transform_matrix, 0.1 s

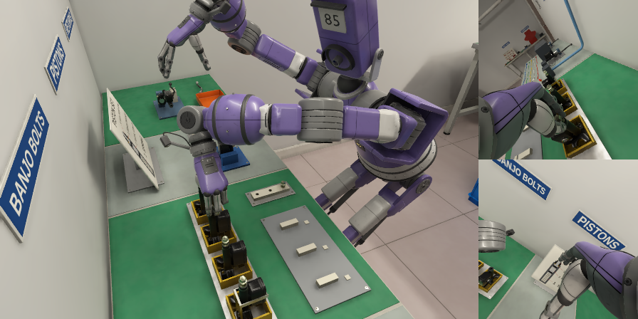R 586 -121 1182, 0 0 -100, 100 0 0, 96, tips 15 -12 123, 21 106 124, 4 106 125, -13 107 122. L 626 172 932, 0 0 -100, 3 -100 0, 7, tips 15 -35 125, 24 -58 126, 6 -57 126, -10 -40 66. Base. Camera 733 726 1491, -26 -76 -59, -94 35 -4
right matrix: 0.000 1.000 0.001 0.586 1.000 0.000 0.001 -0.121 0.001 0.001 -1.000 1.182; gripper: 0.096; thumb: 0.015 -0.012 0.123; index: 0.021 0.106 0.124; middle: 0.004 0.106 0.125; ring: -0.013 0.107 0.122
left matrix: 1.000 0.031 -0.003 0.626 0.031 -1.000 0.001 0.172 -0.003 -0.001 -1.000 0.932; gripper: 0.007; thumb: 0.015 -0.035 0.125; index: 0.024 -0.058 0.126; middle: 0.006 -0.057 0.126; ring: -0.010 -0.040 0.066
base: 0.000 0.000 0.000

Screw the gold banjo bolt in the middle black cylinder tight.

right matrix: 0.000 1.000 0.001 0.586 1.000 0.000 0.000 -0.121 0.000 0.001 -1.000 1.182
left matrix: 0.897 -0.442 -0.008 0.625 -0.442 -0.897 -0.005 0.171 -0.005 0.008 -1.000 0.931; gripper: 0.000; thumb: 0.016 -0.049 0.119; index: 0.022 -0.048 0.123; middle: 0.005 -0.051 0.122; ring: -0.010 -0.040 0.063
